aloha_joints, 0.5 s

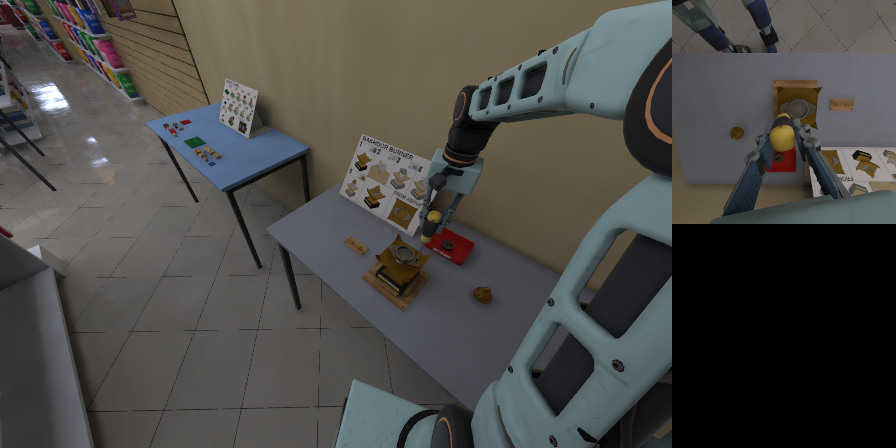R joints 2 16 13 101 -4 64 21, 481 70 317, -1 0 -100, 15 99 0, 30. Torso joints 412. Base. Camera -3 162 749, 66 23 -72, 34 -94 0
[0.028, 0.282, 0.220, 1.758, -0.068, 1.119, 0.369, 0.22, 0.412, 0.000, 0.000, 0.000]

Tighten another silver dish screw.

[0.164, 0.287, 0.388, 1.768, -0.123, 1.117, -0.766, 0.15, 0.412, 0.000, 0.000, 0.000]
